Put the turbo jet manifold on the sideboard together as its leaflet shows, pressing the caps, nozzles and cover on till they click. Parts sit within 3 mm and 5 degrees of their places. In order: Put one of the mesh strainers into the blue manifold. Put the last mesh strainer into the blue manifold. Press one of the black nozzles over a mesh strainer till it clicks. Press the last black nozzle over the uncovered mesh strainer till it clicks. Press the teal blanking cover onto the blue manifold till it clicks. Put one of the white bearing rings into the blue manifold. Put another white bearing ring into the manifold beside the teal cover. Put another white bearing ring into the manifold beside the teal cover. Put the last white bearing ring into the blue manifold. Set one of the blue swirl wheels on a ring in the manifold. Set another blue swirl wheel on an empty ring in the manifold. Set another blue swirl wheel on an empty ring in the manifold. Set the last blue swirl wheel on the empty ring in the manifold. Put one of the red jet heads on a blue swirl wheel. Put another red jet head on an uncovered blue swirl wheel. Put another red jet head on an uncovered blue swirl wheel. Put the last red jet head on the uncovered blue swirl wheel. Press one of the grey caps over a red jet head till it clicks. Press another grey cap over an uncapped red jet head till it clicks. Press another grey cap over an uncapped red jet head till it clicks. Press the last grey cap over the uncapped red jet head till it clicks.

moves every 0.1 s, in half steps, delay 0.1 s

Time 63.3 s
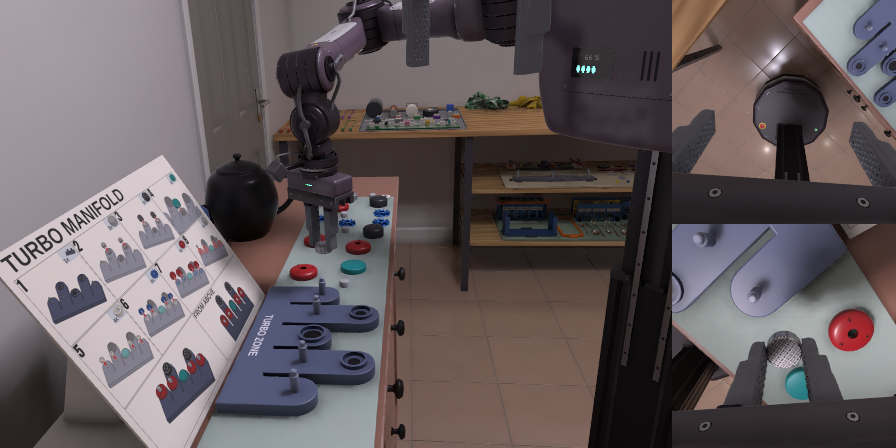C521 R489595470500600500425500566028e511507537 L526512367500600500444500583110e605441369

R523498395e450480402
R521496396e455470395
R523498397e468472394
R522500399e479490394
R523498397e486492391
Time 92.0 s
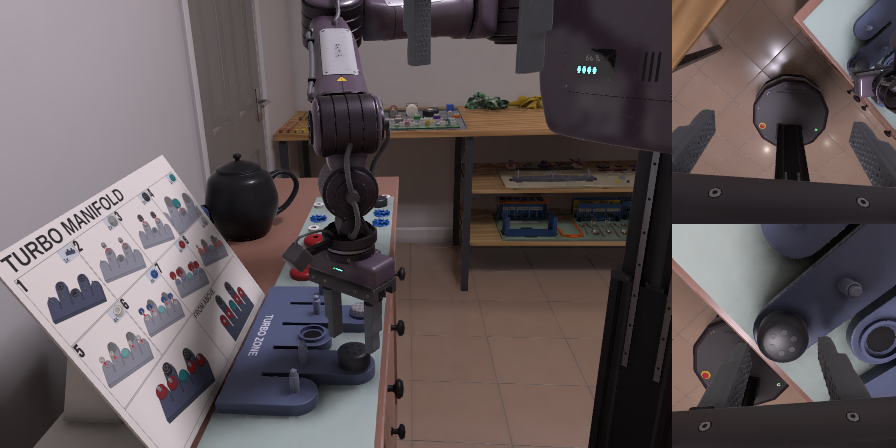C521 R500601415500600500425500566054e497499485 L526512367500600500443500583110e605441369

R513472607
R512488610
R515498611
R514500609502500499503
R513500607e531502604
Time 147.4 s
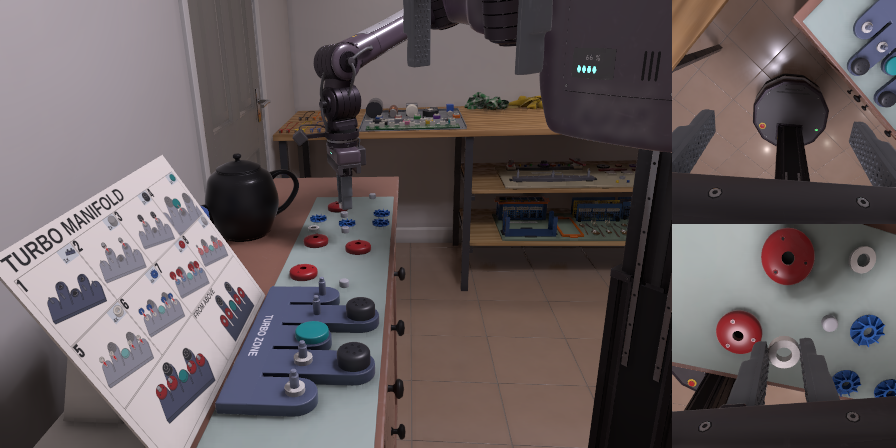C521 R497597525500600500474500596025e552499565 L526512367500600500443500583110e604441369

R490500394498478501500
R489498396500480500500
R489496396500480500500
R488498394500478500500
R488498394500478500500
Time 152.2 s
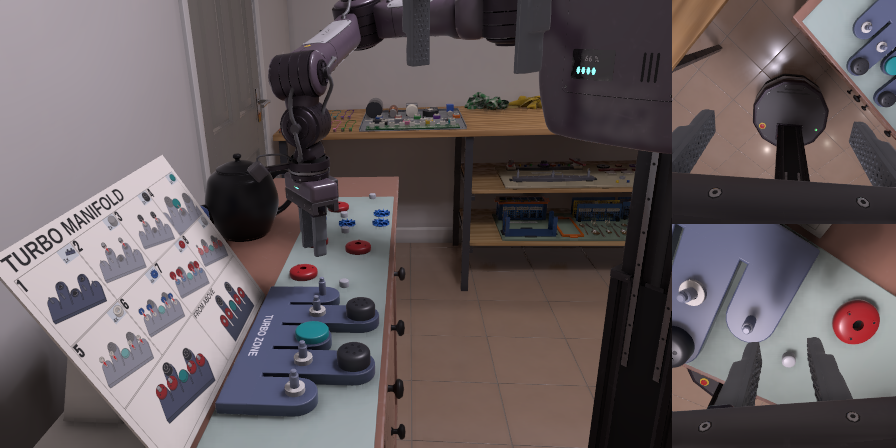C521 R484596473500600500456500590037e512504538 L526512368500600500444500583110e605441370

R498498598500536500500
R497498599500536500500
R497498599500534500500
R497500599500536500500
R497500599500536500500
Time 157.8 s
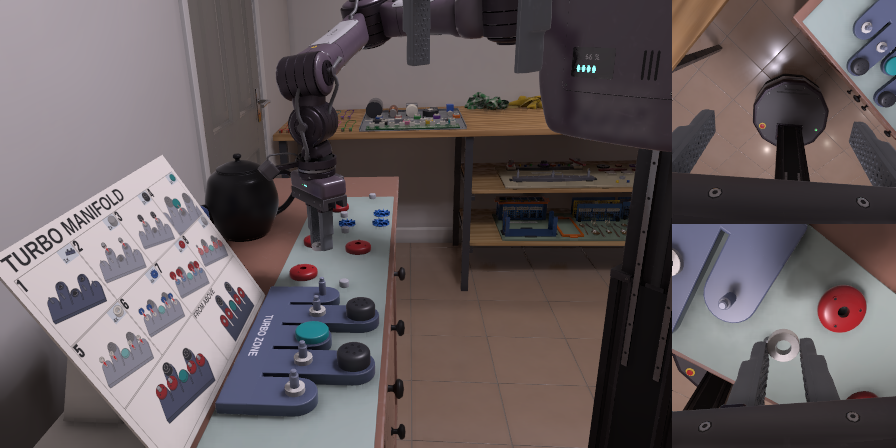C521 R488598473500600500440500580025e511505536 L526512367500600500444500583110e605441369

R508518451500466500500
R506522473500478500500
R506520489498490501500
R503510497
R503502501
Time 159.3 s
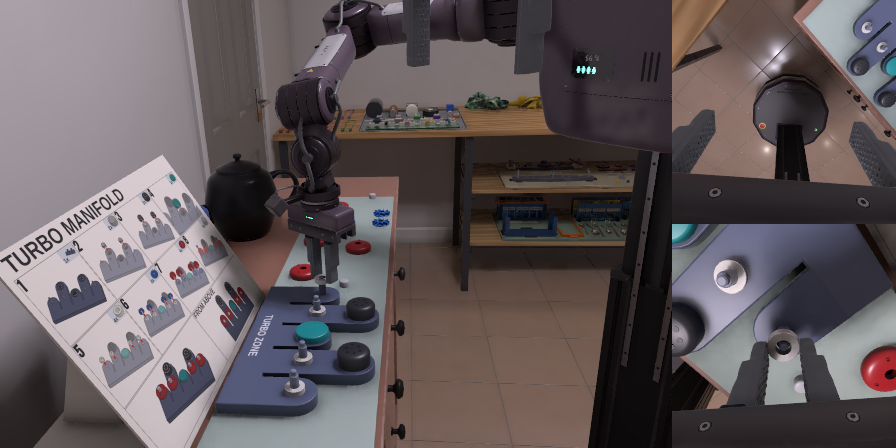C521 R488607463500600500425500566025e506508528 L526512367500600500443500583110e605441369

R504522498
R504520500501500502510
R503512501501500502509
hold
hold
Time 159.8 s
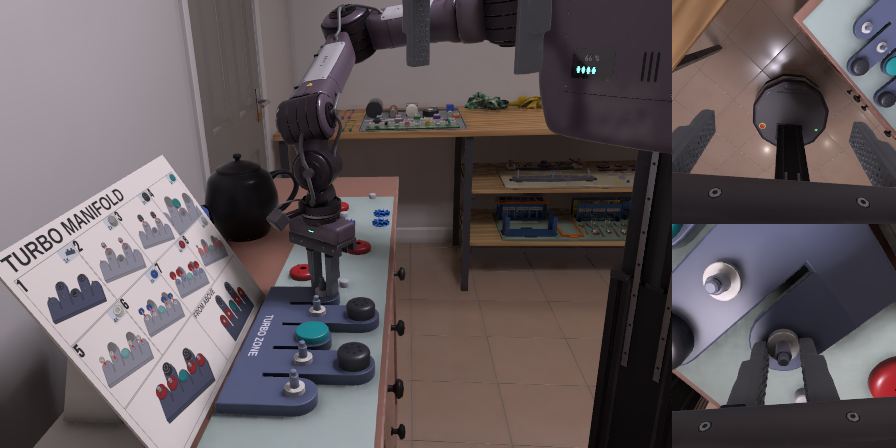C521 R488612463500600500425500566030e506510527 L526512367500600500443500583110e605441369

hold
hold
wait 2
R502468499
R503440503
R505432528500500500500
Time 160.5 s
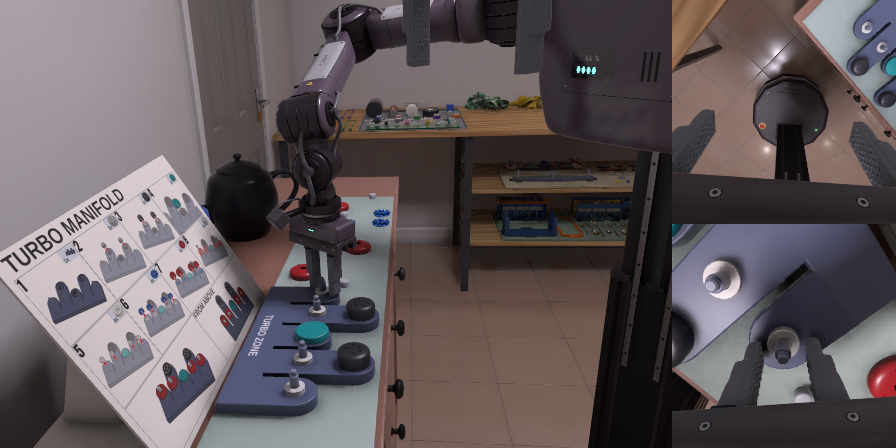C521 R488607463500600500425500566034e506508529 L526512367500600500443500582110e605441369

R510438559500500500506
R514458583
R514478599500500500510
R513492601
R514498599502500499515
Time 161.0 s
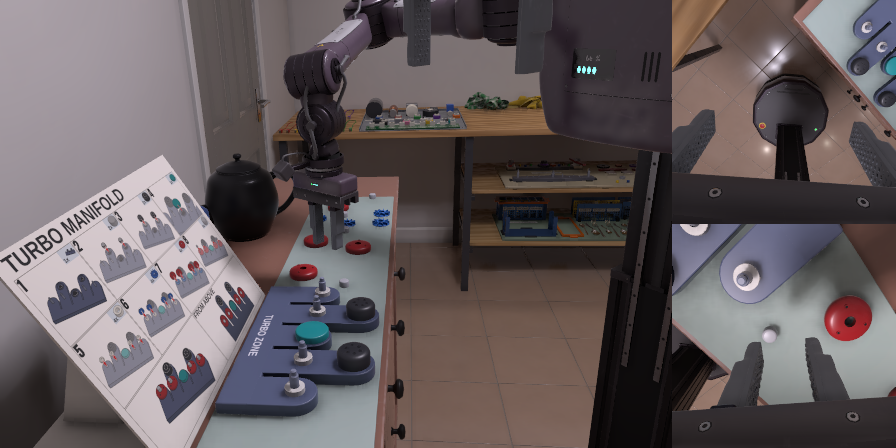C521 R491596483500600499425500566035e522504549 L526512368500600500444500583110e605441369

R514498599
R514498599500500500503e575494549
R515498602e578498545
R515498602e575498538
R513498601e566496528
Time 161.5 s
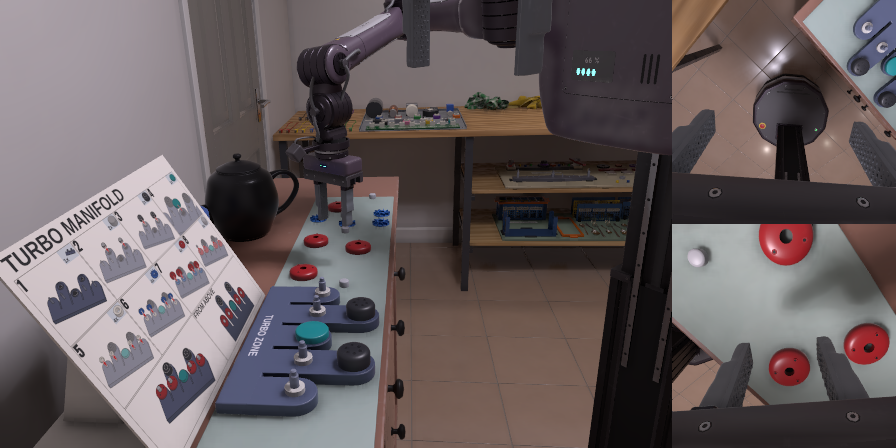C521 R494596511500600500425500566052e544502563 L526512367500600500443500582110e605441370

R513500601
R514500600e556476515
R514500600
R512506599
R513514597
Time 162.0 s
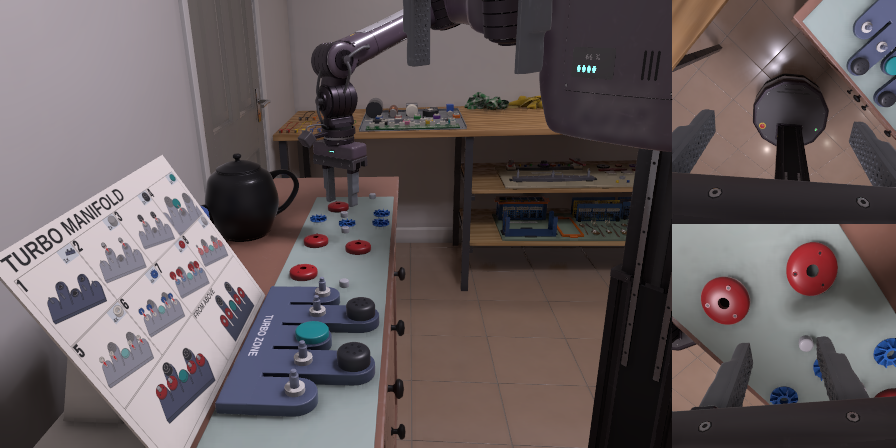C521 R497596537500600499425500566052e558498567 L526512367500600500443500582110e604441369

R511530582
R509544561
R505542533
R502532510
R502516499
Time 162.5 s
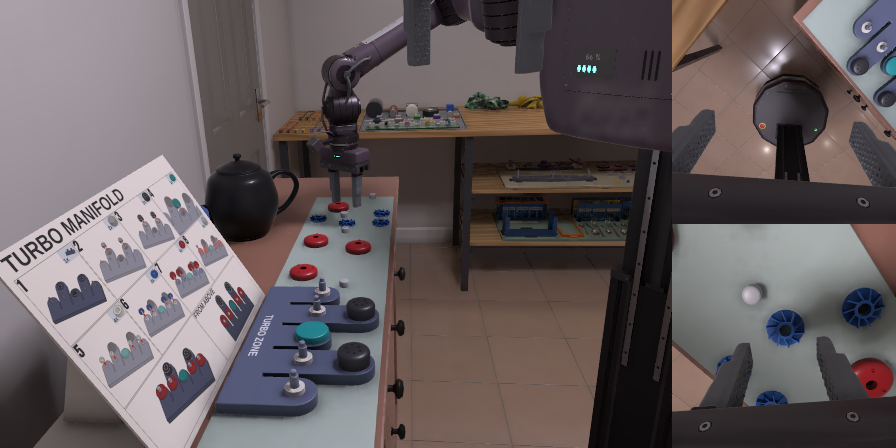C521 R498606556500600499425501566052e560497567 L526512368500600500443500583110e604441369

R504504498
hold
hold
R504520498e491512499
R502540499
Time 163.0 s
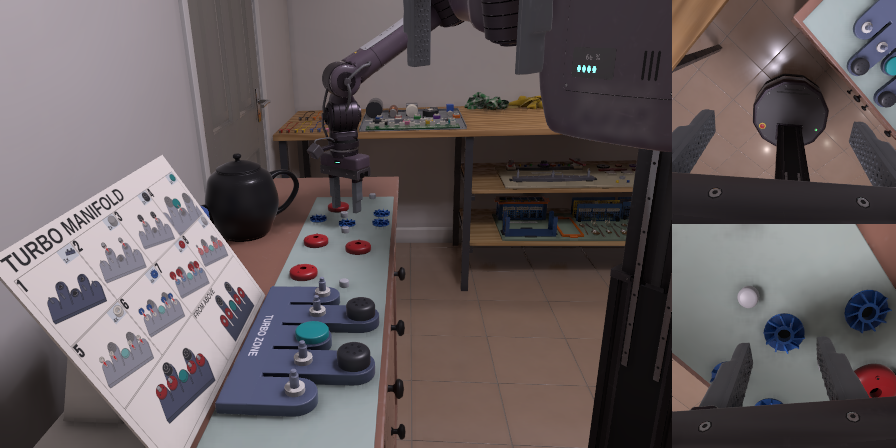C521 R499608556500600500425500566052e559498567 L526512367500600500444500583110e604441369

R499538498
R502526499
R504512498
hold
hold
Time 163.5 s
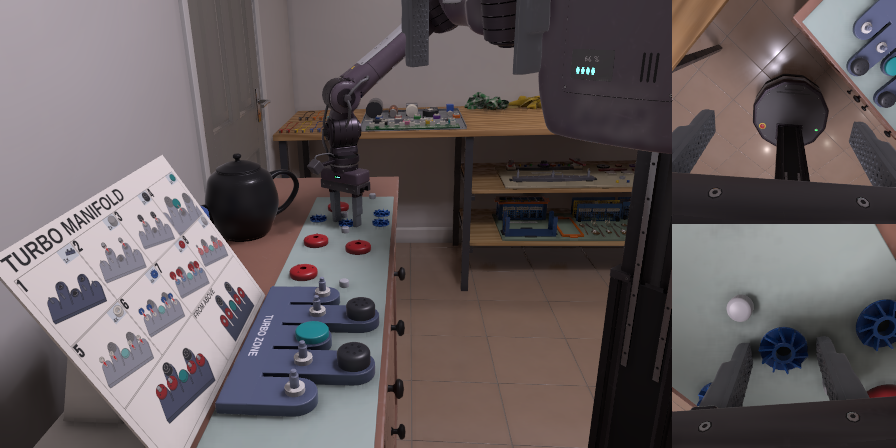C521 R498616556500600500425500566052e556499566 L526512367500600500443500582110e605441369

R503498501500500500482
hold
hold
hold
R504498498
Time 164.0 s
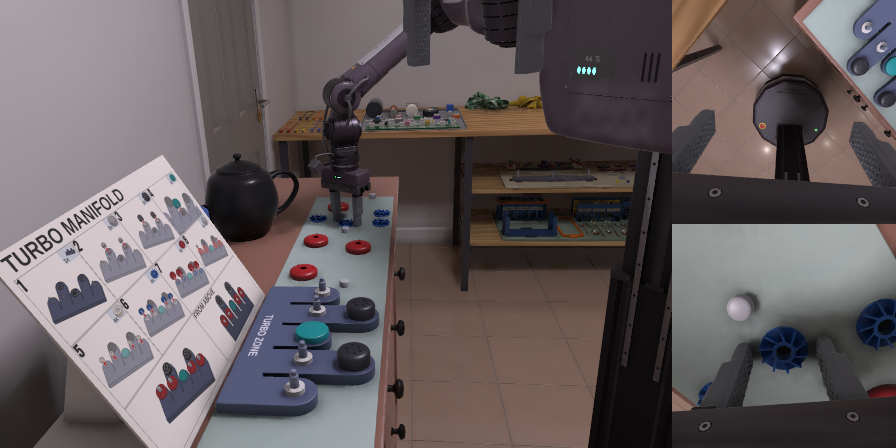C521 R498616556500600500425500566046e556499566 L526512367500600500443500583110e604441369

hold
hold
hold
hold
R502468499
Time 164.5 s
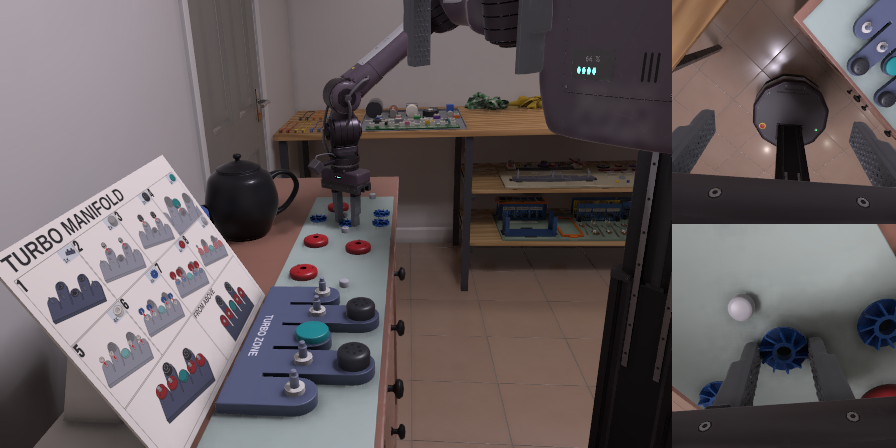C521 R499616556500600500425500566039e556499566 L526512367500600500443500582110e604441369

R501436493
R501420471
R498422444e514498503
R496442419e491508499
R491466402e468512496
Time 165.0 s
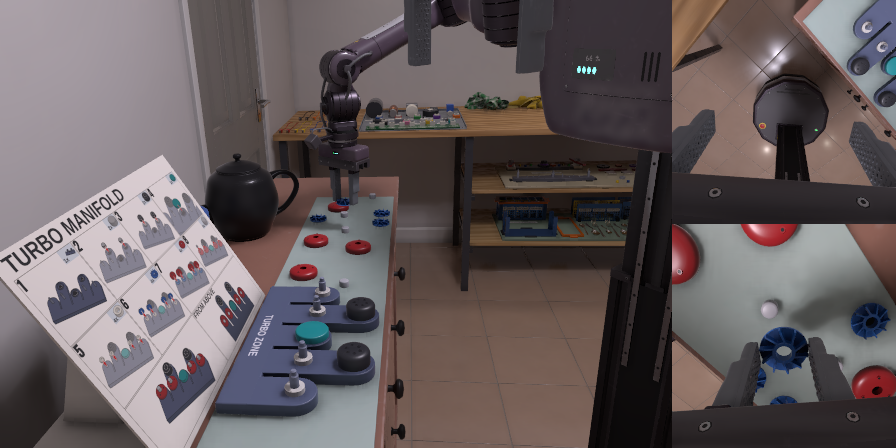C521 R498598545500600500425500566039e561497567 L527512367500600500443500582110e604441369

R488486394
R490496394
R491498391
R493496392
R493496392
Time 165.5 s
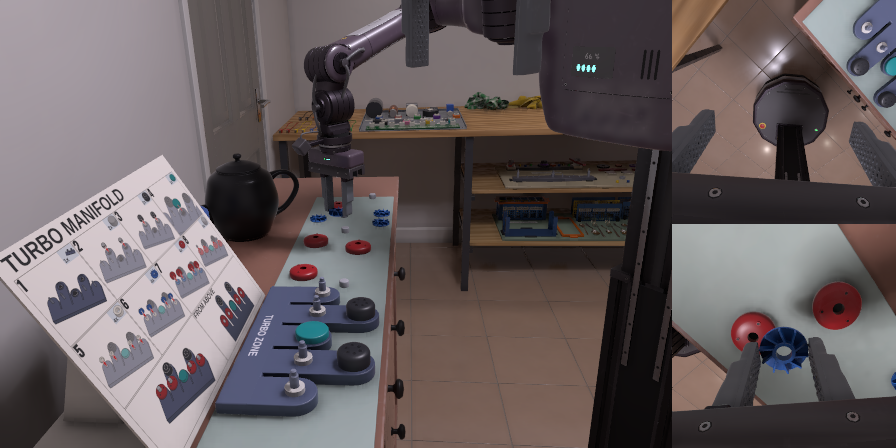C521 R494597518500600500425500566039e548500564 L526512367501600500444500583110e604441369

R491498393
R491500393
R492498395
R491498393
R491498393
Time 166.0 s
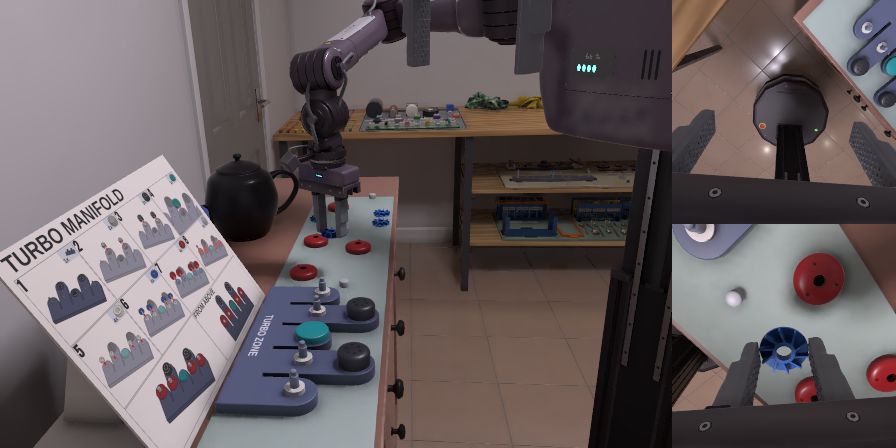C521 R491597489500600500425500566039e526503552 L526512367500600500443500583110e605441369

R492498395
R492498395
R492498395
R491498393e445496402
R493498392e450482393
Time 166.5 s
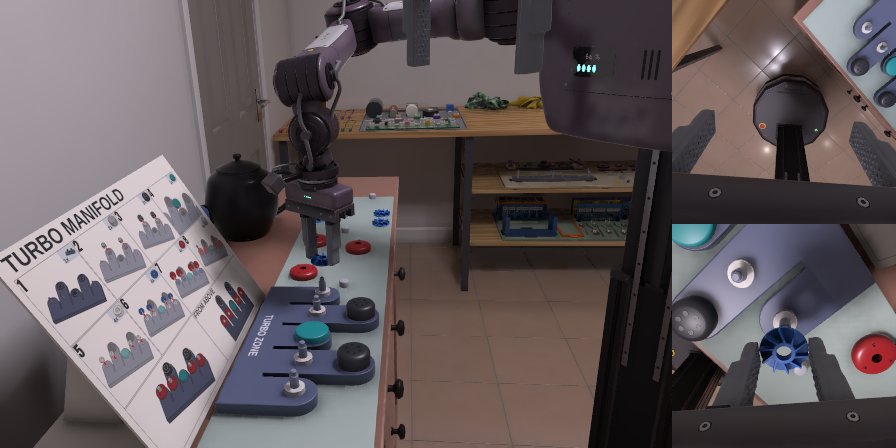C521 R488597456500600500425500566039e504506524 L526512367500600500444500583110e605441369

R490496394e462480390 Le493502505
R490496395e471488391
R492498395e479494389
R494500394e492490388
R491498393e499490385
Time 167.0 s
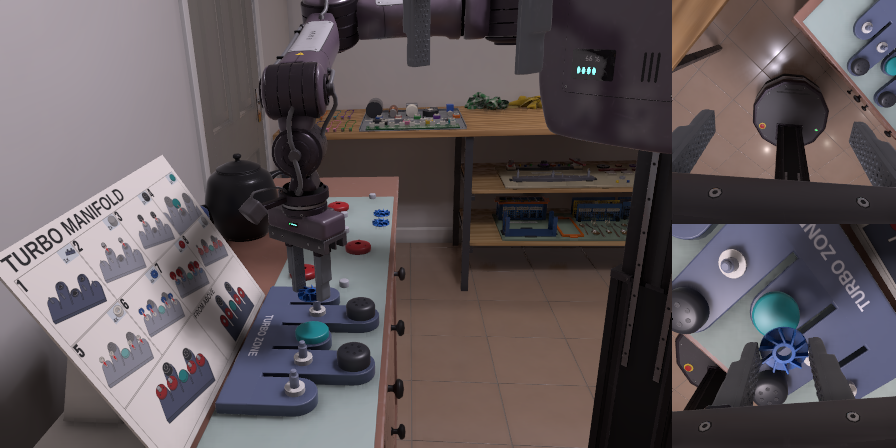C521 R485597427500600500425500566039e497502495 L526512367500600500443500583110e605441369

R490498394
R494504398e517502386
R495512406e525498390
R495518422
R497524451
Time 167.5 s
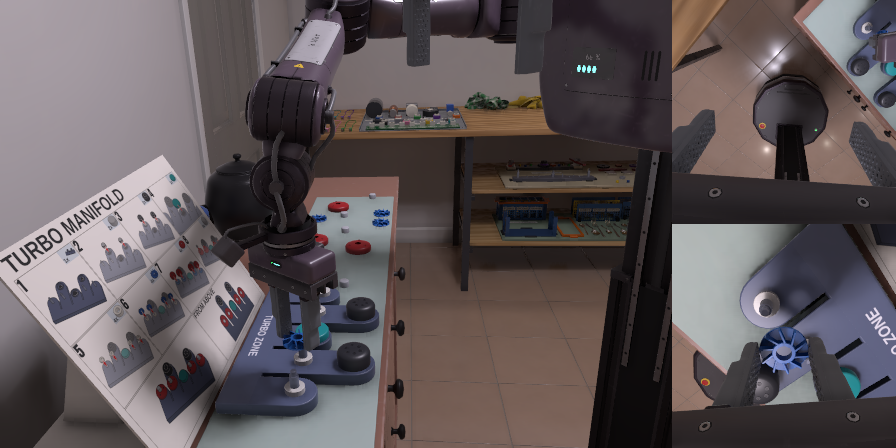C521 R482600400500600500425500566039e502502466 L526512367500600500444500583110e605441369

R498524481
R501514497
hold
hold
R501498502
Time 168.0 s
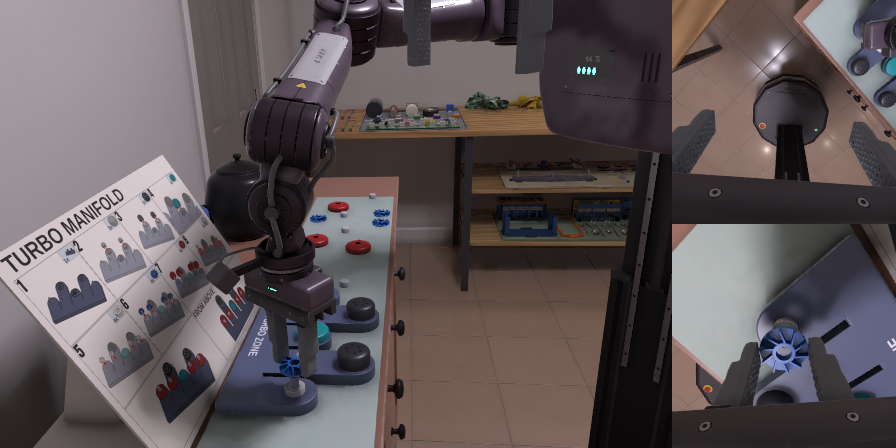C521 R481603397500600500425500566039e503505463 L526512367500600500444500583110e605441369

hold
R503500501
R500502500
R500502500
R500506500
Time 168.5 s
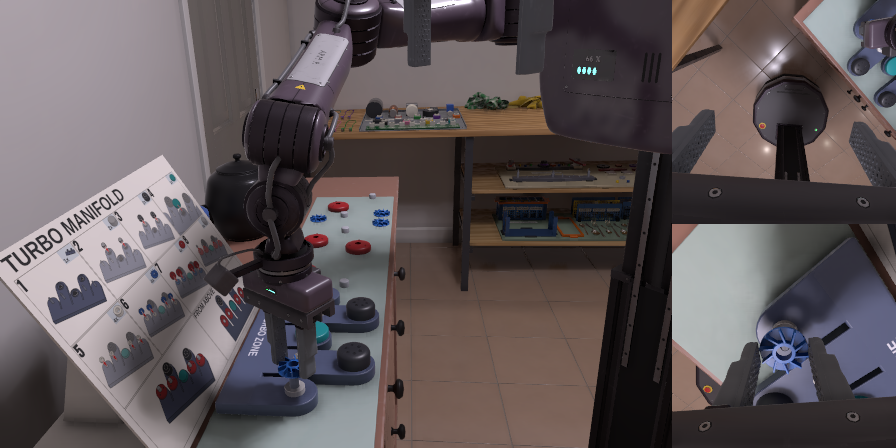C521 R481604396500600500425500566039e504505462 L526512367500600500443500583110e605441369

R501508502
R503510503
R503514503
R503520503
R503522501500500500510
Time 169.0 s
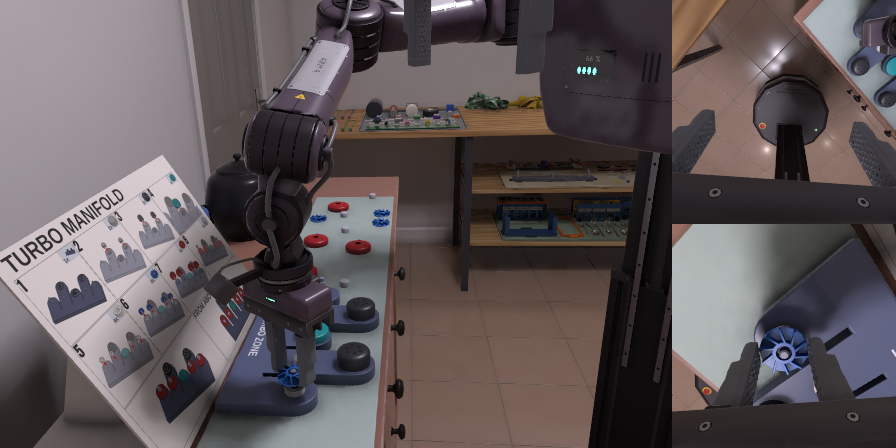C521 R481608397500600500425500566039e504508461 L526512367500600500444500583110e605441369

R503512501500500500509
R503504501
hold
hold
hold
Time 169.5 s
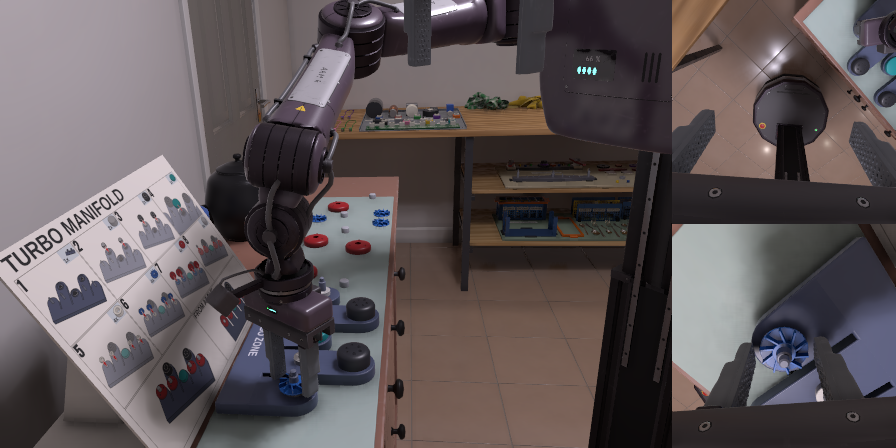C521 R481610397500600500425500566048e505509460 L526512367500600500443500583110e605441369

hold
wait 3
R502496506
hold
hold
hold
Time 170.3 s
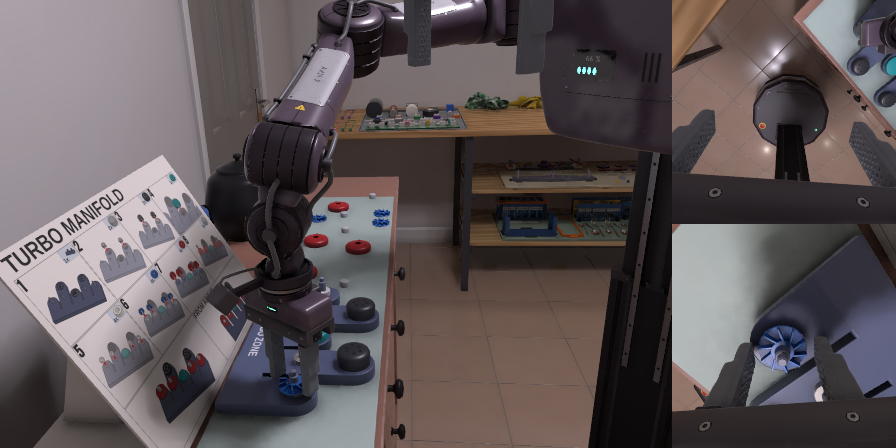C521 R481610397500600500425500566048e504509461 L526512367500600500443500583110e605441369

R503468503
R505438511
R512436545
R521452580e472462583
R525470600
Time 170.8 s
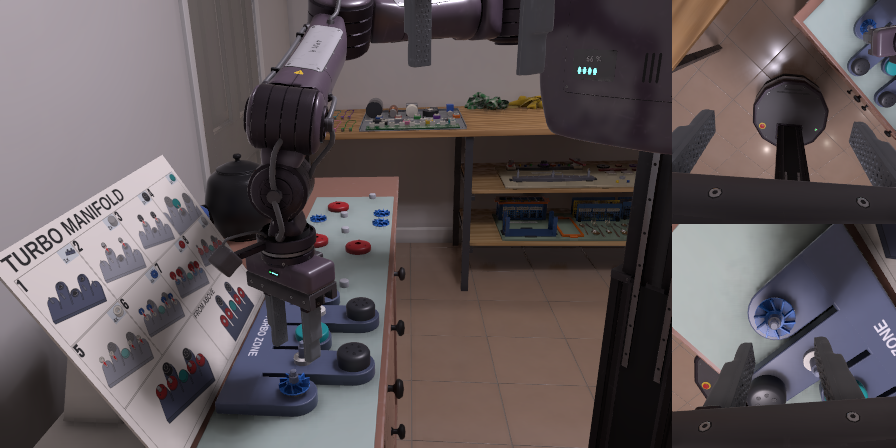C521 R482599403500600500425500566048e501503468 L526512367500600500443500582110e605441369

R526486606
R528496608
R527498606502500499503
R527498604
R527498604e513496597
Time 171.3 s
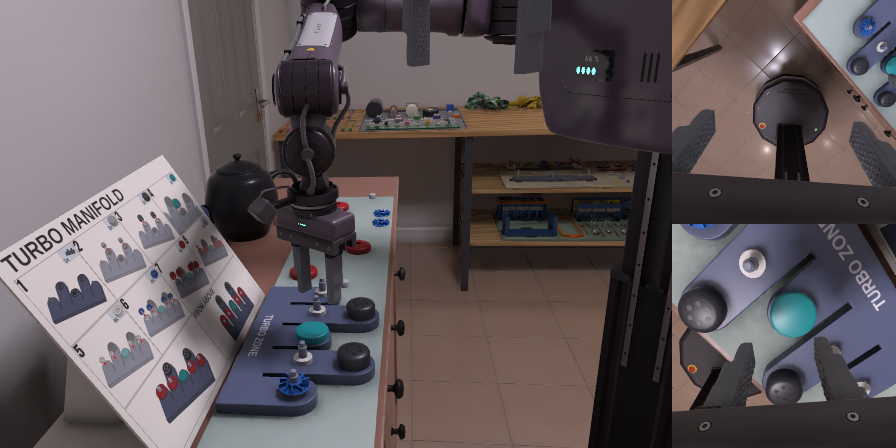C521 R489596432500600500425500566048e497499497 L526512367500600500444500583110e605441369

R529500605e520496594
R529498605e529500599
R527498606e538504599
R527500606500500500504
R527500604
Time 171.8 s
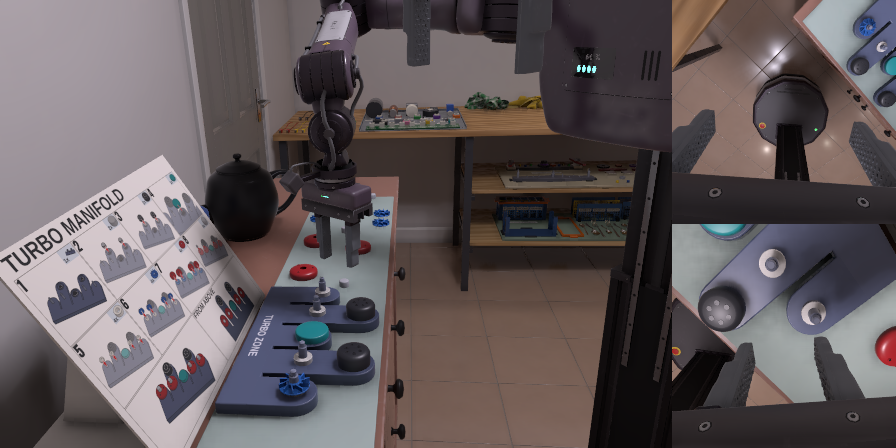C521 R497596464500600500425500566052e508499532 L526512368500600500443500582110e605440369

R529498603
R529498603
R527498604
R527498604e600526571
R529500603e605520564
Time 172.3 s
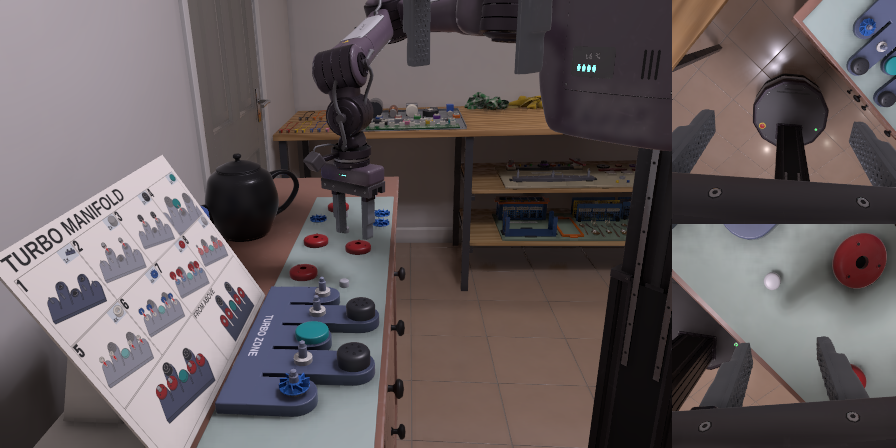C521 R503596490500600499425500566052e527503553 L526512367500600500444500583110e605440369

R529500603e604500549
R527498606e600474540
R527498604e593458526
R527498604
R526498606
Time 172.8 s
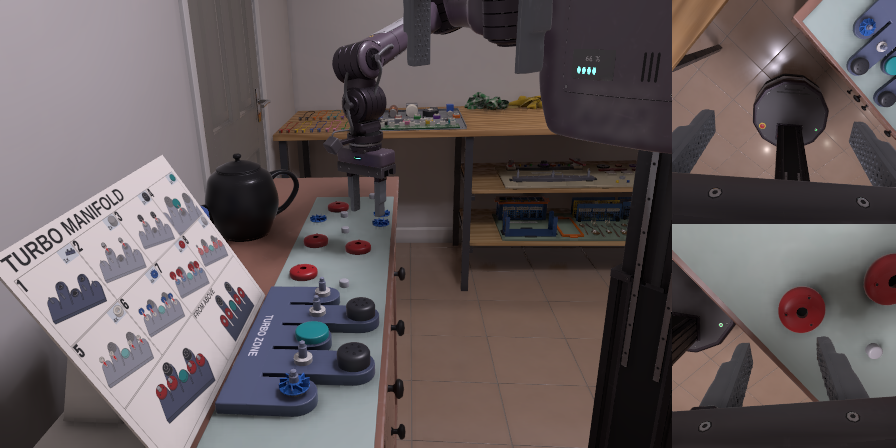C521 R510596519500600500425500566052e557501567 L526512367500600500443500583110e605441369

R525500605
R527506604
R527514599e553488497
R523530586e532502497
R517544566
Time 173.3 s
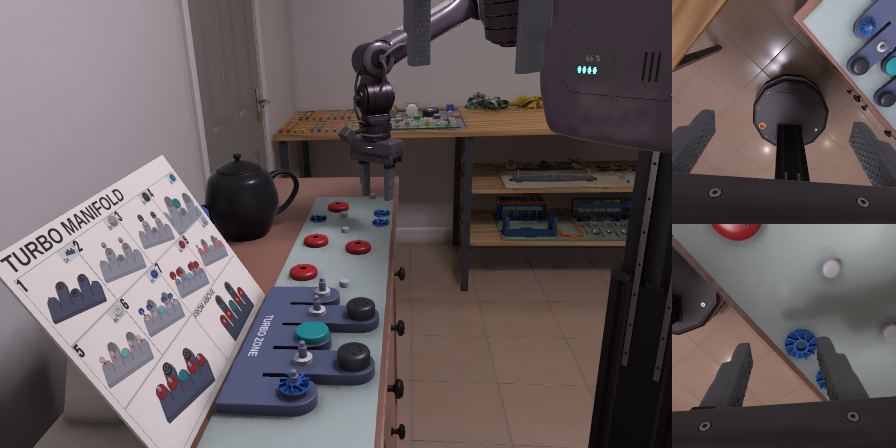C521 R517600550500600499425501566052e580495567 L526512367500600500443500583110e604441369

R512544538
R505536513
R503518501
hold
R504498498
